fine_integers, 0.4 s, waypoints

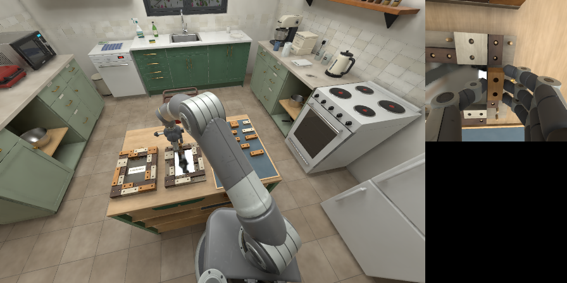R 576 419 74, 7 2 -100, 97 24 7, 25, tips 0 -26 176, 30 21 178, 0 22 178, -30 21 178. Base. Camera 16 160 815, 63 3 -78, 4 -100 0
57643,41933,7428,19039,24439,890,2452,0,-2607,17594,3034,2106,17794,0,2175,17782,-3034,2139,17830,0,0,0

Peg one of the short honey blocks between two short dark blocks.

57643,41933,5828,19142,24363,925,956,0,-1838,17385,3034,1639,17637,0,1877,17701,-3034,1747,17719,0,0,0
